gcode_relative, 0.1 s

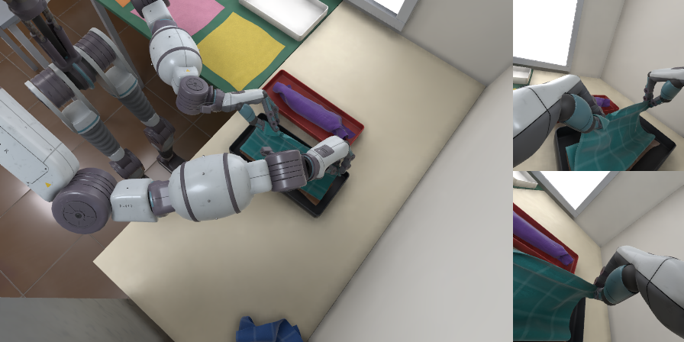R 738 245 132, 33 21 -92, 16 95 27, 0, tips 18 48 153, 29 61 154, 6 62 155. L 515 244 97, 81 0 -59, -18 -95 -24, 0, tips 18 -48 154, 29 -61 154, 6 -62 156. Base. Camera 784 -165 1047, -21 27 -94, 78 63 0

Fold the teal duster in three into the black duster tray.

T1 G91 G1 X0.1 Y3.9 Z-3.7 A-0.5 B0.1 C0.0 S0.3
T2 G91 G1 X-0.1 Y4.1 Z-3.2 A-0.1 B0.0 C0.3 S0.0
